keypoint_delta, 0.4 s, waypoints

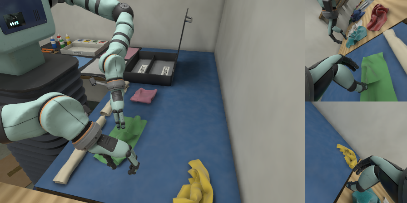R -77 394 271, 7 100 0, 98 -7 -17, 32, tips 12 17 104, 18 62 105, 3 62 105. L -122 432 484, 1 100 -1, -31 1 95, 45, tips 13 -10 105, 18 -67 105, 4 -69 105. Base. Camera 527, 0 58 81, 100 0 0

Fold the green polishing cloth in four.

R500500500495500500504500499t500500500i500500500m500500500 L513493558481500482521499514t500498500i500502500m500503499 B500500500
